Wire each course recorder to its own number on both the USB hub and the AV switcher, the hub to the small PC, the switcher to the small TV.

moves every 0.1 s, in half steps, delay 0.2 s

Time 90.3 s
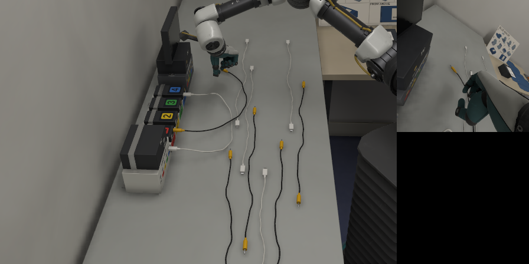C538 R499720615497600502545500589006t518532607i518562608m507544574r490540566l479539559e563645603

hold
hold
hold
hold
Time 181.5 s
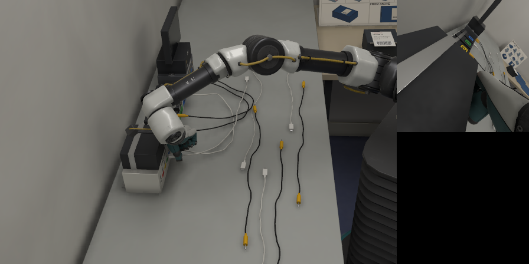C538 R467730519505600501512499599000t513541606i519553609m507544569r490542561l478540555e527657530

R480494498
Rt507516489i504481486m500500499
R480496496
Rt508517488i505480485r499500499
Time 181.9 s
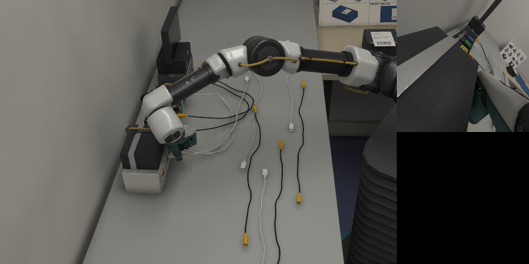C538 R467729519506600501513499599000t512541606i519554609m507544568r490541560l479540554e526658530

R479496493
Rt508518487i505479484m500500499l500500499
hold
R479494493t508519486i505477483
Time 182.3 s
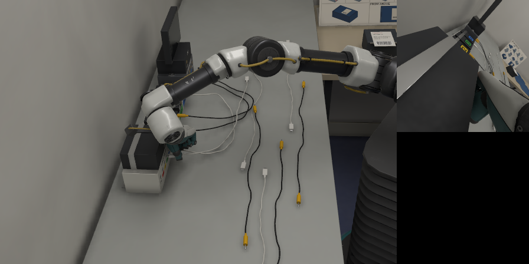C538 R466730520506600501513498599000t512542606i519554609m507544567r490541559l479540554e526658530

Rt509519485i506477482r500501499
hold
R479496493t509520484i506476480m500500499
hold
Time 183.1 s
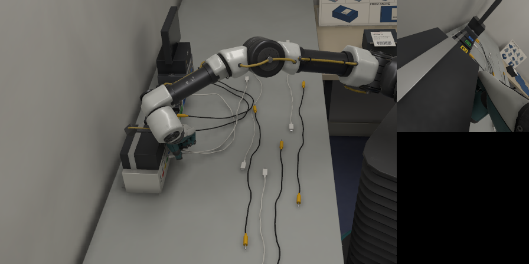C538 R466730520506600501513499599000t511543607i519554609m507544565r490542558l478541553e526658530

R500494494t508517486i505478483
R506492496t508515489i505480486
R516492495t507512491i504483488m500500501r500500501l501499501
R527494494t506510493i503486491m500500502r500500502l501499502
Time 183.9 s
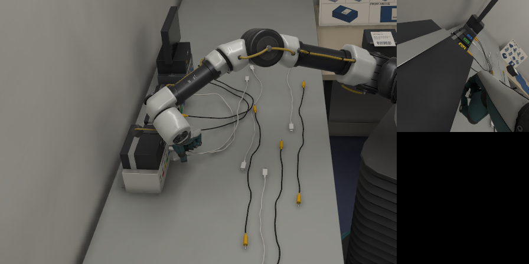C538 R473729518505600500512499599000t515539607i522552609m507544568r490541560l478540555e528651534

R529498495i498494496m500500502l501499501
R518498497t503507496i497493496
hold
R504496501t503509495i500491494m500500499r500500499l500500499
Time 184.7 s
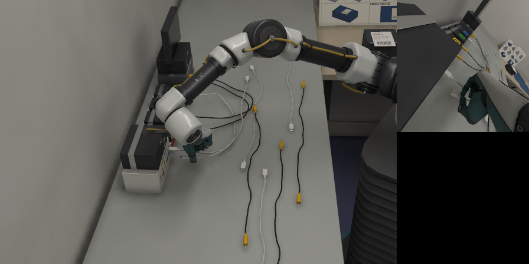C538 R478729517505600501512499599000t516538608i520552609m507544569r490541561l478540555e530648535

Rt503512493i502488492r500501498
hold
Rt503514493i503487491m500500499l501500499
hold
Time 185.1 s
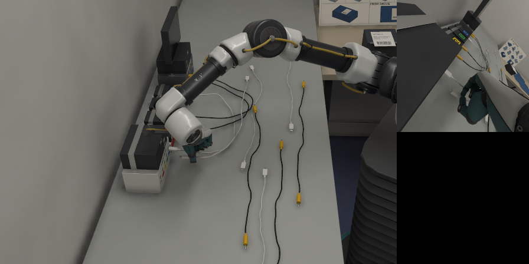C538 R478729517505600501512499599000t516538607i519552609m507544567r490542559l478541554e529648535

Rt503515492i503486490m500500498r500500499l500500498
hold
Rt503516490i504485488r500501498l500501499
hold
Rt503517489i504484487m500501498l500501499
hold
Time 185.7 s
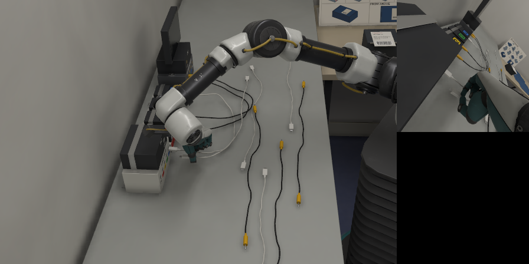C538 R478729517505600501512499599000t516539608i519552610m507544565r490543557l478541552e529648535

hold
R504486499
R508474501
R506466500
R502464501i504483487r499501499
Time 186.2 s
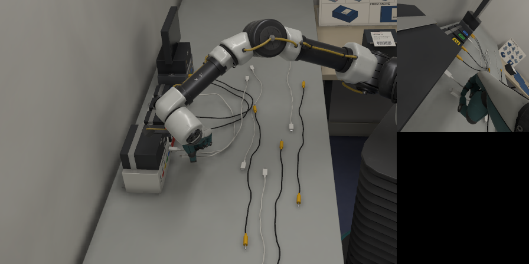C538 R478728517505600501512499599000t516539608i519552610m507545563r490543557l478542551e530647536

R497474501
hold
hold
hold
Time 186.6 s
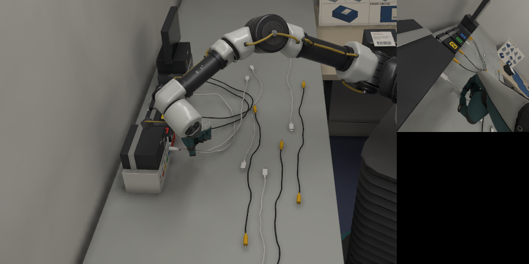C538 R478723517505600500512499599000t516539608i519552610m507545563r490544556l478542551e531645536

hold
hold
hold
R504494501
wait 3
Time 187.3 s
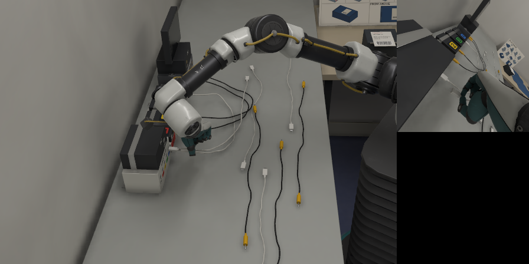C538 R478723517505600501512499599000t516539608i519552610m507545563r489544556l478542551e531645537

hold
B504503500
B513509501
B524517503
B532523504
B534524504
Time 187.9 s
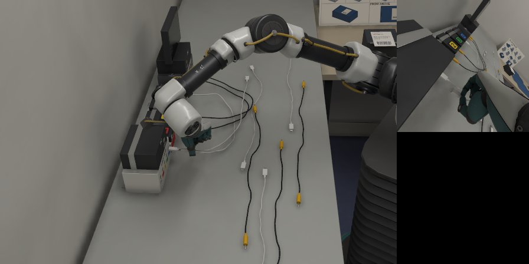C538 R478723514505600500512499599000t516539608i519552610m507545563r489544556l478542551e530645530

B530521503
B520514502
hold
hold
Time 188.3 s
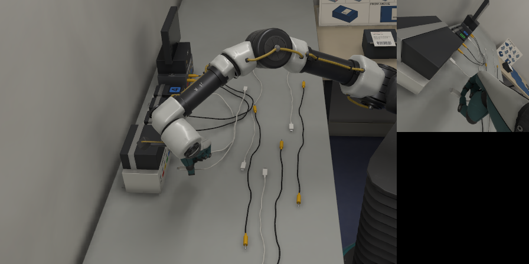C538 R477723494505600501511498599000t516539608i519552610m507545563r489544556l478542551e530645515

hold
hold
hold
hold
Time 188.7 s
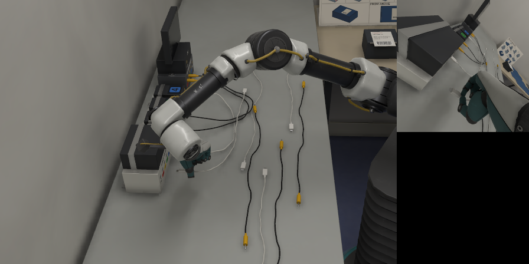C538 R477723496505600500511500599000t516539608i519552610m507545563r489544556l478542551e530645515

hold
hold
hold
R507502525509502499500
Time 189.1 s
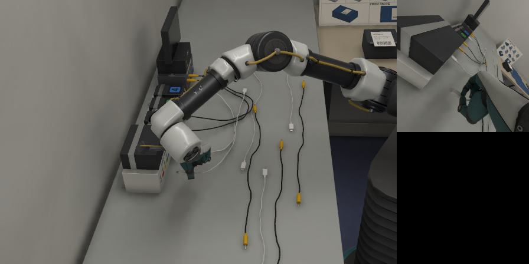C538 R477723494505600501511499599000t516539608i519552610m507545563r489544556l478542551e530645514

R509510551518504495500
R512518581528508492500
R507520595530510491500
R501518589528508492500
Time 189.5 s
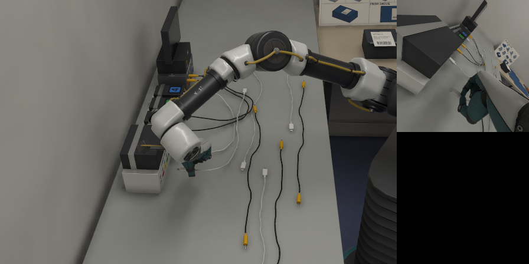C538 R478725501507599508512491599000t516539608i519552610m507545563r489544556l478542551e529647517

R493512567523506495500t504520486i505481484
R495504536514502496500t505523483i506478481
Rt504520487i505481485m500500499r500500499l500500499
R504496501502500501500t504517489i504483487
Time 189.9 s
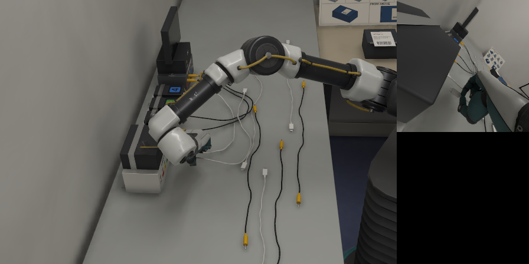C538 R477728517513596525517473595000t516539607i519552610m507545563r489544556l478542551e526653520

R504496501
Rl501500500
hold
hold
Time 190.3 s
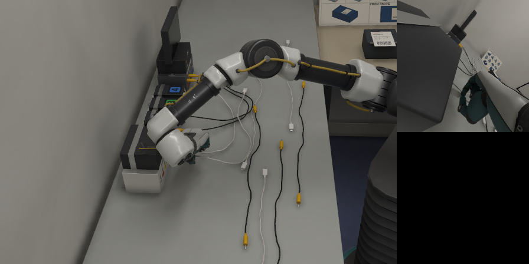C538 R477729518513596526517472594000t516539607i519552610m507545562r490543555l478542551e526653519

R513496500
R521496499
R520494498
hold
hold
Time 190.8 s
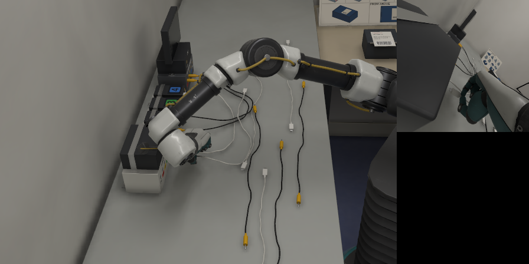C538 R480729518513596526517472595000t516539607i519552610m507545562r490543555l478542551e527651521

hold
hold
R504496501
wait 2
R489496503
R474496502501500503500
R468496502503500503500
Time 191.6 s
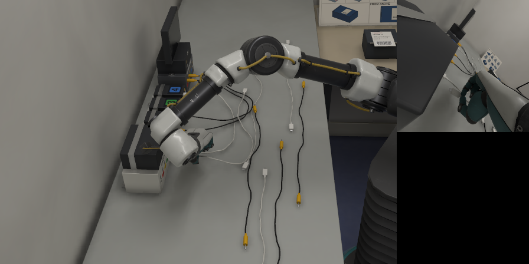C538 R479728518513596526517472595000t516539607i519552610m507545562r490543555l478542551e526652520

R470496501505500504500
R474496502
R479496501503500503500
R484496503
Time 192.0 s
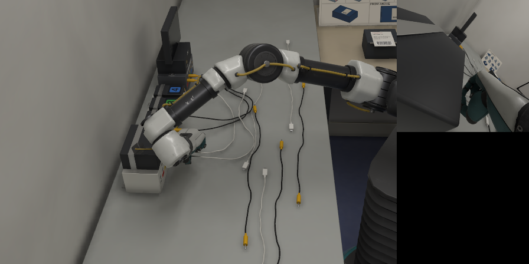C538 R473728518512595528517470594000t516539607i519552610m507545562r490543555l478542551e525656515

R489496503
hold
hold
hold
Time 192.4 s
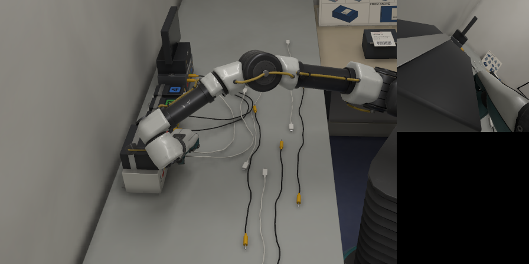C538 R469729519511595529518469593000t516539607i519552610m507545562r490543555l478542551e525658513

R502494501
R499494502
R497496501
hold
R500496500
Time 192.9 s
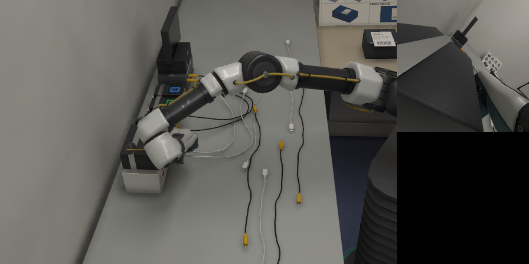C538 R469728519511595529518469593000t516539607i519552610m507545562r490543555l478542551e524659513

R499494502
R497496501
R497496501t504520486i505481484
Rt505523483i506479481
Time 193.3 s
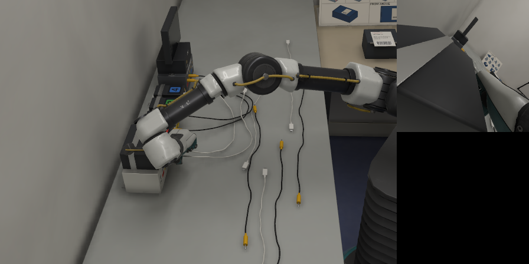C538 R468728519511595529518469593000t516539608i519552610m507545562r490543555l478542551e524659513

R497496503t505526480i506476478
Rt506528478i507474475
Rt507530475i508473472
Rt507530473i508472470
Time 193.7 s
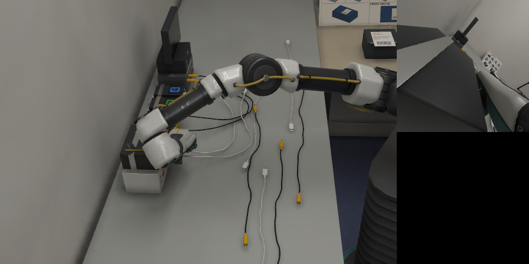C538 R468728518512595529518469593000t516539607i519552610m507545562r490543555l478542551e524660512

hold
R493496502
R491494503
R489494503
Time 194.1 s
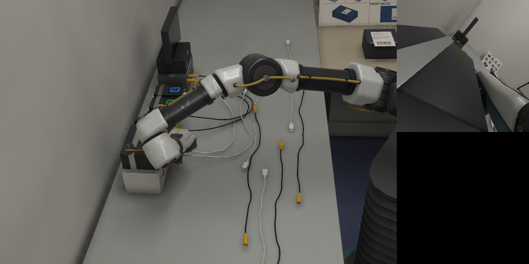C538 R468729518512595529518469593000t516541607i519554610m507545562r490543555l478542551e524660512

hold
R489496503
R487496502
hold
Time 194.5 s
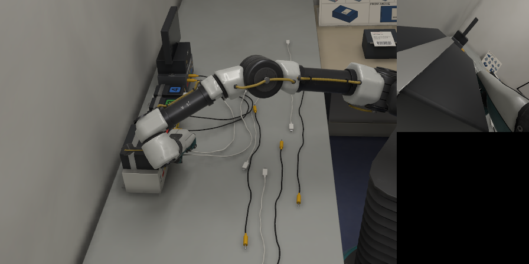C538 R468728518512595529518469593000t515542607i518554610m507545562r490543555l478542551e524661511

hold
R487496502
hold
hold
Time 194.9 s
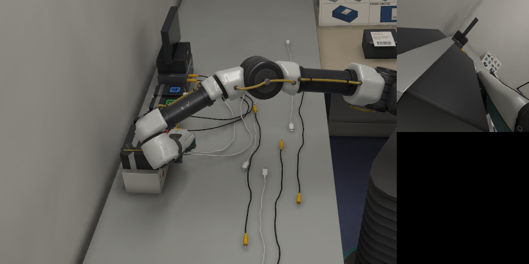C538 R467728518512595529518469593000t514543607i518555609m507545562r490543555l478542551e524662511

hold
hold
R489498503
R486498504
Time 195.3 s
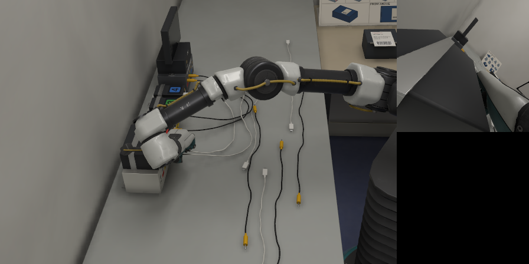C538 R467728518512595529518469593000t513543606i518556609m507545562r490543555l478542551e524662511

R484498503
R482496503
R480498502
hold
hold
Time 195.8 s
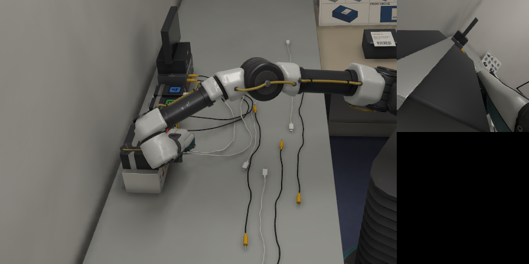C538 R467728518512595529518469593000t512544606i518556609m507545562r490543555l478542551e524663510

R480498502
hold
hold
R478500503
hold
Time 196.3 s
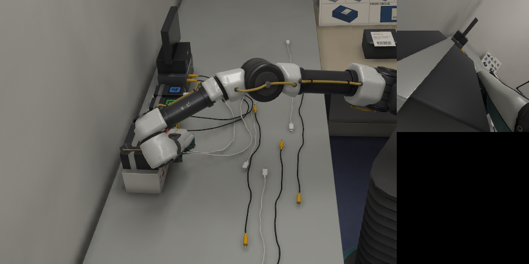C538 R467728518512595529519469593000t512544606i518556609m507545562r490543555l478542551e524663510

hold
hold
R497500501
R500498500
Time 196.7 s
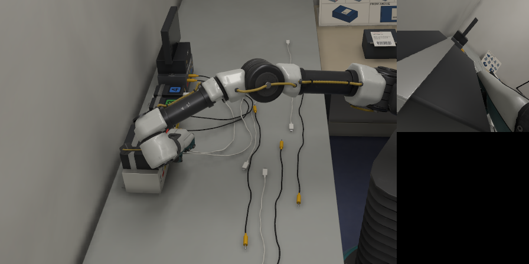C538 R467728518512595529519469593000t512544606i518557609m507545562r490543555l478542551e524663510

R504498501
R513494500
R523494499
R534494498t510525477i508469473
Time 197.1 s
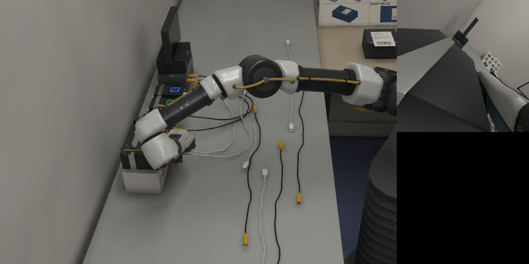C538 R467728518511595529518469593000t513544606i519556609m507545562r490543555l478542551e524660512

R536494499t509522481i507471477m500500499l500501499
R536496499t508518485i506474482m500501498r500501498
R536498499t507514489i505477486
R534498498t506513490i504480487r500500499
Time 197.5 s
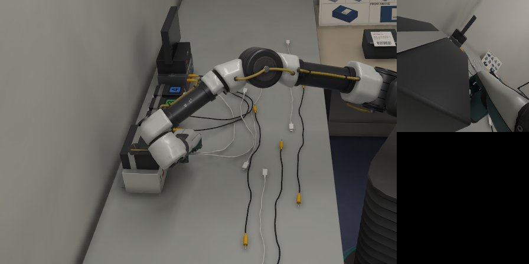C538 R473728518511595529518469594000t513543607i519555609m507545561r490544555l478543550e525655516

R532496498m500500501r500500501
R532498498
R523496499m500499502r500500501l501499501
hold
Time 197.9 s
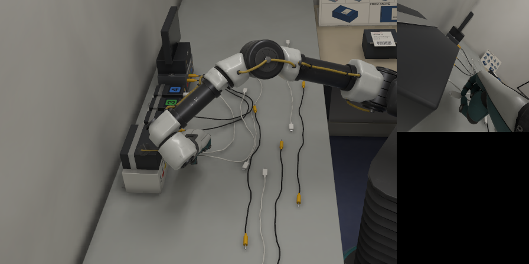C538 R479729517511595529518469594000t513540607i519553610m507546561r490544555l478543550e527652519

hold
hold
hold
hold
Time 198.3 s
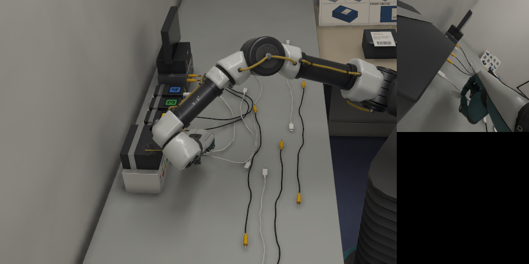C538 R480729517511595529518469593000t514540607i519553610m507545563r490544556l478542550e527651519

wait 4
R487498502501506504500
R472498503502514507500
R463498503501518509500
R467498504501516509500t506518488i504481486
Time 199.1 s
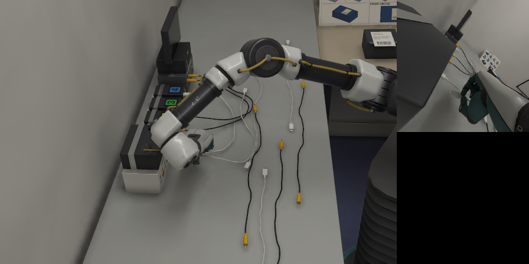C538 R477729518510595529522469592000t514540607i519553610m507545563r490544556l478542550e526653517

R472496503502514507500t507521485i505479482
R477496505502512507500t506517488i504482486
R482496503t506517489i504483487
R487496502
